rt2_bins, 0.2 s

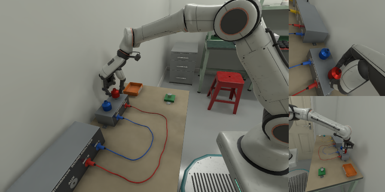R 696 -271 111, 0 0 -100, 91 42 0, 21, tips 22 38 176, 21 97 178, 9 64 89, -15 61 80, -31 60 72. Base. Camera 473 321 521, 9 -80 -59, -100 -6 -6

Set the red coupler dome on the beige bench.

0 128 128 139 128 128 128 245 128 128 128 128 128 128 128 128 128 128 128 128 128 128 128 128 128 128
